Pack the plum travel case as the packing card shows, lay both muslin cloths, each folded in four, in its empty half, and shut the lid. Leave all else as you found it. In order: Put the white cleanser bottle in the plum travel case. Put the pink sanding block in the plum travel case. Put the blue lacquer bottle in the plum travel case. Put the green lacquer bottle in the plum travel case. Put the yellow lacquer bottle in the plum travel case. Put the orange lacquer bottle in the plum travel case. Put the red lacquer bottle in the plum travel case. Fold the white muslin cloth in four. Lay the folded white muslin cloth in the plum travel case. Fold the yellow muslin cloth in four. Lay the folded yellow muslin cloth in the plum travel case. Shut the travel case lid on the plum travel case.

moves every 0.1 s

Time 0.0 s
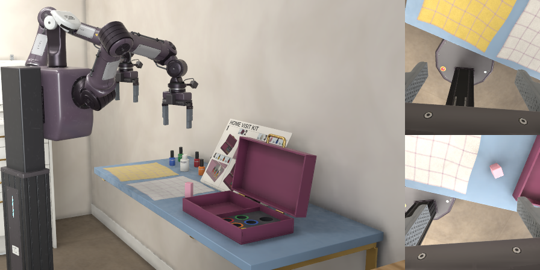C510 R476584755500600500576500435110e428502697 L417569836500600500576500435110e336482843

R498499500 L498499500
R498497500 L498497500
R499491500e501492501 L499492500e502493500
R499483500e502484501 L498484500e502484500
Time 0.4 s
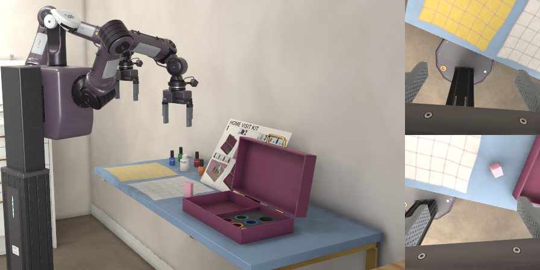C510 R476581755499600500576500435110e428500698 L417566836500600500576500435110e336481843

R498477500e501479501 L498478500e502479499
R498473499e499478501 L498474500e500479498
R498476499e500479501 L498476500e501480498
R498480500e502480501 L498479500e502480500
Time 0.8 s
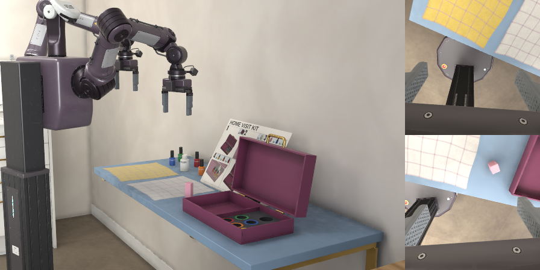C510 R476571755500600500576500435110e428491698 L417556836500600500576500435110e335472842

R499480501e502479501 L499480500e502480500
R499480500e502480501 L499480500e502480500
R498480500e502481500 L498481500e502481500
R498480500e502480501 L498481499e502481500
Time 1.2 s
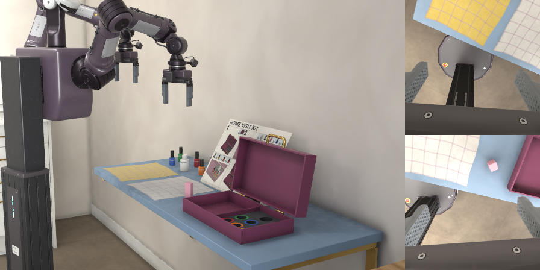C510 R476562755500600500576500435110e428482698 L417547836500600500576500435110e335463842

R498480500e502480501 L498481499e502481500
R498483499e503481500 L498484500e503481501
R498490500e504487500 L498490500e504486502
R499497500
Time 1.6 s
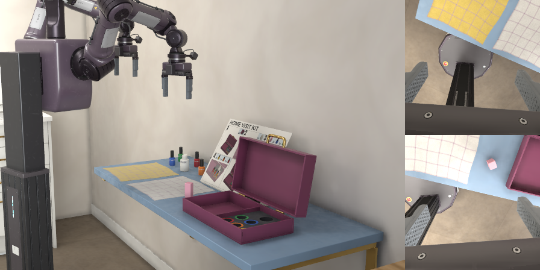C510 R476556755500600500576500435110e428474697 L417542836500600500576500435110e336455843

hold
hold
hold
hold
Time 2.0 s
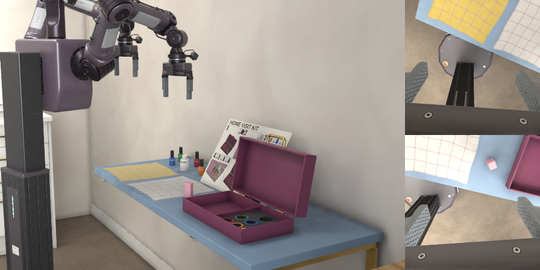C510 R476557755499600500576500435110e429474697 L417542836500600500576500435110e336455843

hold
R498501499501500500500
R499505499
R499509498503499501500e506510493
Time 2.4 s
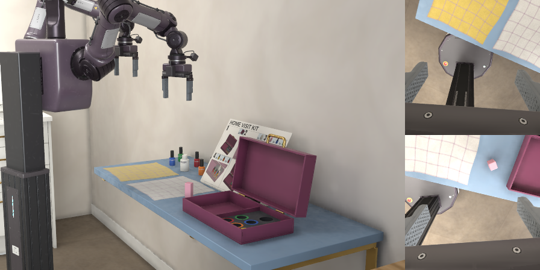C510 R476558755499600501576501435110e429475697 L417542836500600500576500435110e336455843

R498513497504498502500e507516489
R498517498505498502500e509520488
R496521500505498502500e511524487
R494525503506496503500e513528487
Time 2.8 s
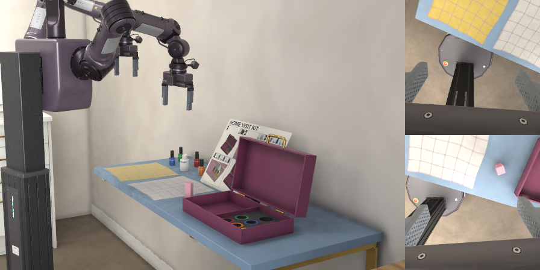C510 R476565754496600508577508437110e432484691 L417542836500600500576500435110e336455843

R492529506506494504500e515532488
R490532510506492503500e517535490
R487534515506491503500e519537493
R484534520506489503500e522538498
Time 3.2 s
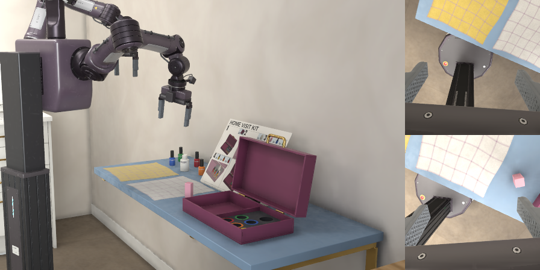C510 R472582760488598517584520450110e439499686 L417542836500600500576500435110e336455843

R481534524506486503500e524538502
R479533528505484502500e526536506
R477530529504482500500e526534511
R475527529503480499500e527531516
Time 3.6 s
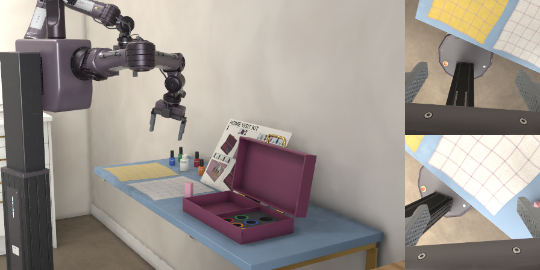C510 R462597772480596520594524475110e450515689 L417542836500600500576500435110e336455843

R474524528502479498500e528526522
R476522526501478497500e528520525
R478519522501477495500
R481516518500478494500e523512527
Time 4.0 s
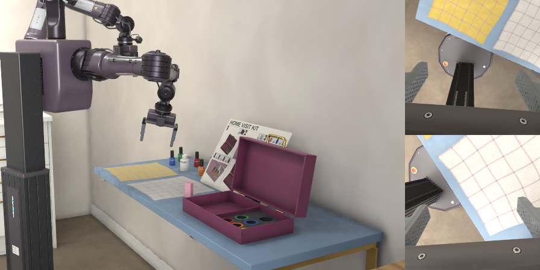C510 R453606783480597514598519509110e461524700 L417542836500600500576500435110e335455843

R484513514499479493500e522510528
R488512510498480492500e519500529 Le504500501
R493509507497481491500e518495528
R496507504497480490500e517492529
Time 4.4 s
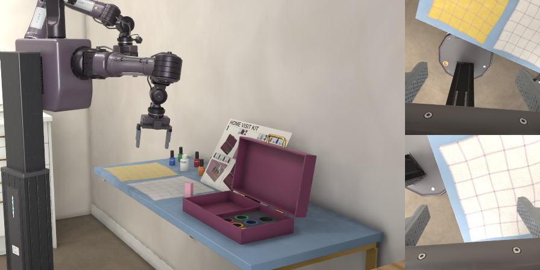C510 R449611787489599506592508537110e469526712 L417542836500600500576500435110e336455843

R499506502497484492500e512491523 Le503500500
R500505500497487493500e508493518
R501502499498490494500e506493516 Le502503499
R501501499498493495500
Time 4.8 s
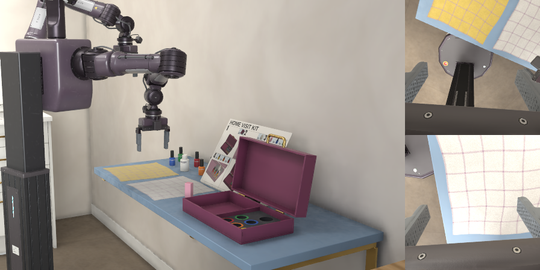C510 R450613787497600501585502552110e473522720 L417542836500600500576500435110e336455843

R501500499499495497500
R500500499499497498500
hold
R498499500500500500500
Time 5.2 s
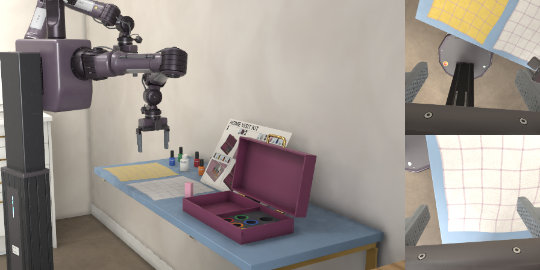C510 R450613787500600500583500556110e474522722 L417542836500600500576500435110e336455843

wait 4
R498499500
R497499500
hold
hold
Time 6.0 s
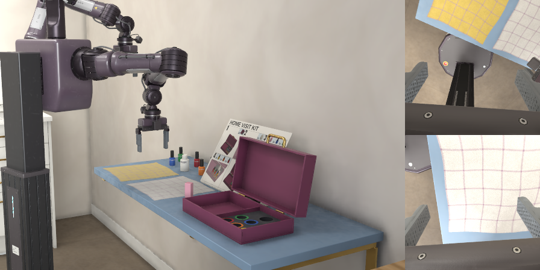C510 R450613787500600500583500556110e474522722 L417542836500600500576500435110e336455843

hold
B505497498
B515490495
B527481491
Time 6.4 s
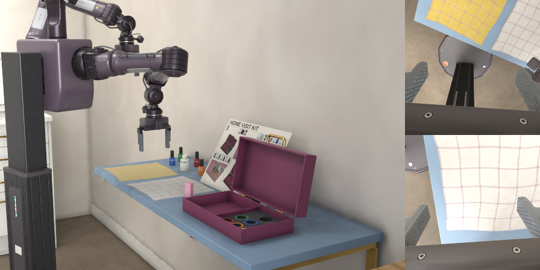C510 R453613787501600500583499556110e477522722 L420541836501600500575500434110e340455844

B536474487
B541470485
B542470485
B539473486
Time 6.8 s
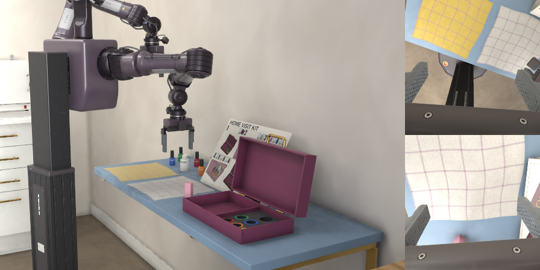C510 R478614788499600500586501552110e495522722 L449542839499600500572501431110e364455849

B531478489
B520486493
B508494497
hold
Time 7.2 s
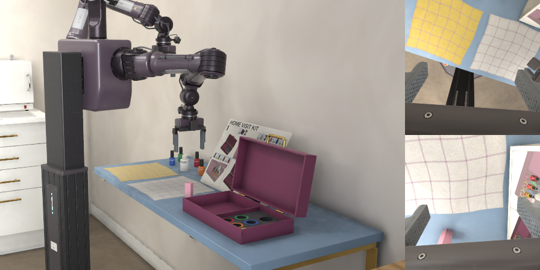C510 R486613787500600500587500550110e506522721 L457542839499600500571500429110e376455852

hold
hold
hold
hold
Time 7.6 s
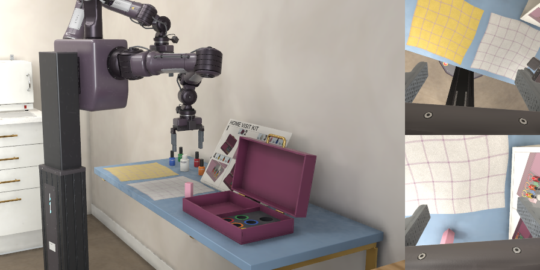C510 R486613787500600500587500550110e505522721 L456542839500600500571500429110e376455852

hold
hold
hold
R497498500
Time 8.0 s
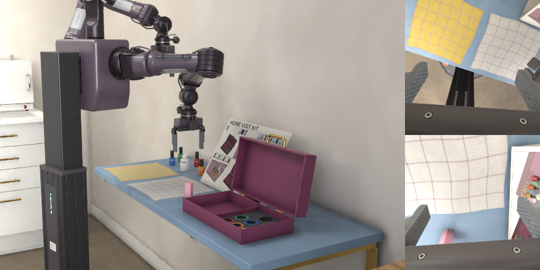C510 R486613787500600500586500550110e505522721 L457542839500600500571500429110e376455852

R498499501500500500460 L498500500500499500500
R499501506500502500460 L495506504500488500500
R498502513501505500460 L490513510500475500500
R496502520501507500500 L485518515500464500500
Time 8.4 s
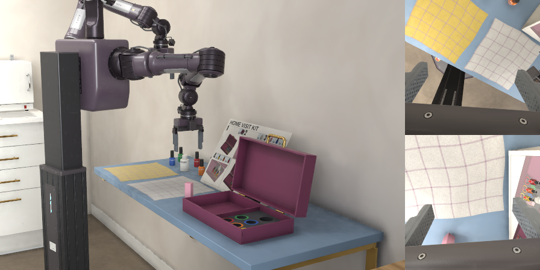C510 R486614791500600501589500546091e507522724 L454545841499600500586500450110e376456855

R495502524501509501460 L481522518500457500500
R495502525501509501470 L479523518500453500500
R496502524502509500500 L480523517500453500500
R496502523502509500500 L481523515500453499500
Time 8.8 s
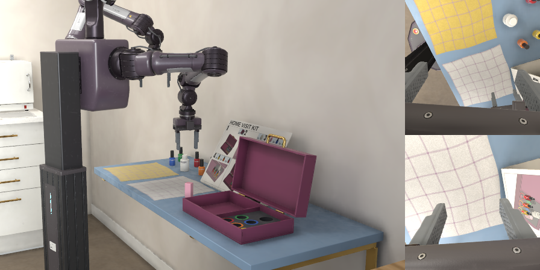C510 R484615802499600503594500533059e510522735 L446556849500600499598500518110e374461868

R497502522501509500500 L480522515500452500500e493514525
R497502522501510500500 L480521515500452500500e493514522
R496502522502510500500 L480522515500453500500e492515522
R496502522502509500500 L480521514500453500500e492516521
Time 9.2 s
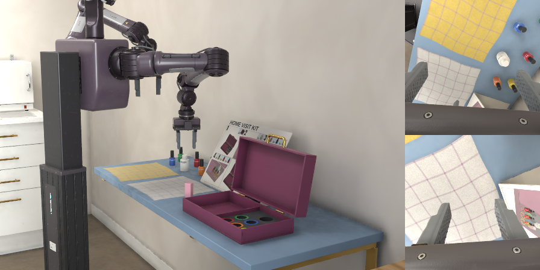C510 R483617812499600505598500519054e511522745 L438566856500600499562500579110e370468879

R497501521502509500500 L480520514500453500500e491517519
R497502521502509500500 L479521514500452500500e490517519
R496502522501509500500 L478521513500452500500e489517518
R496502525501508500500 L476522514500453500500e487518517
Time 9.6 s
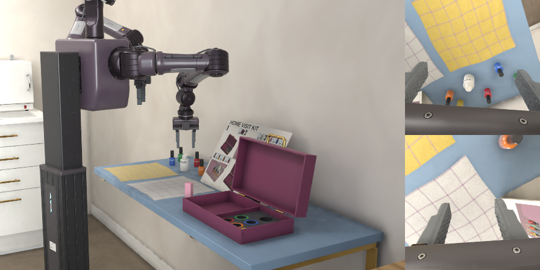C510 R482618822500600507600500505054e512523754 L429575862501600499493501600110e364475887

R496503527502508500500 L475524514500453500500e485520516
R496503528502508500500 L474524514500452500500e484520515
R496503527501508500500 L473523513500452500500e482529518
R497502525501508500500 L473522511500453500500e479531518
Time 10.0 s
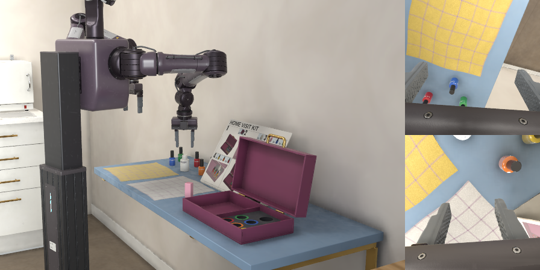C510 R481619833500600508600500494054e511525765 L419585868501600499435501576110e356485895

R497502523502508500500 L473522510500453500500
R497502522502508500500 L474521509500453501500
R497502521501508499500 L474520509500453501500
R498502520501508499500e493501521 L473520508501453500500e476520504
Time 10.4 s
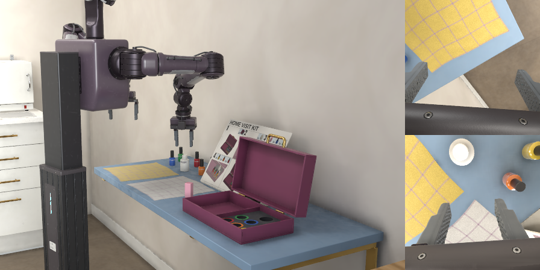C510 R480621843502599510598500482054e508527774 L408595872500600499401500514110e345497900

R498502519502508500500 L473520508501453500500
R498503518502508500500 L474520508500453500500e473529501
R498504516501508499500 L476519507500453500500
R498504514501508499500 L479516507500453500500
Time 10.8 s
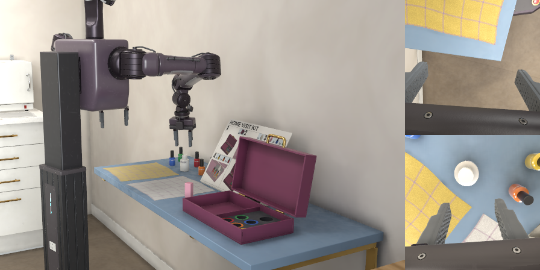C510 R479622852504599511595500470054e506528781 L397604876501600500416501445110e332508900

R499504513502507500500 L482514505500455500500
R499511513502506500500 L485514503500470501500e483519497
R499517514501504500500 L488513502500487501500e487519497
R500514509 L492508502500496500500e493509497
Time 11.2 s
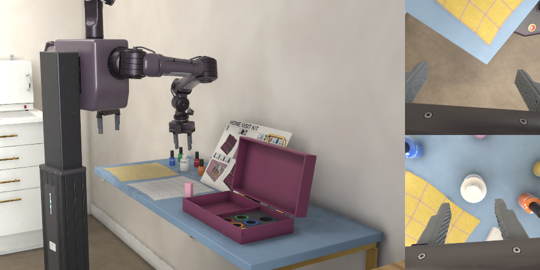C510 R478628859505599512592500461054e503532787 L389611879500600500451500413110e323517897

Le499500499
R500500499
hold
hold
